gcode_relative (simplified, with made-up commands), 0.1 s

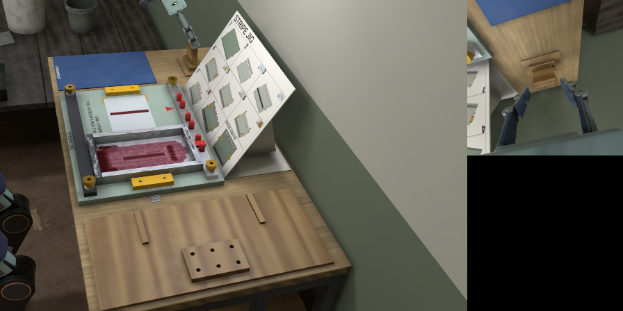R 713 328 117, 47 0 -88, -1 100 0, 76. Base. Camera 251 -1200 943, 31 71 -63, 94 -31 12

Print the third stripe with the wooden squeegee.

G91 G1 X0.1 Y0.1 Z-3.1
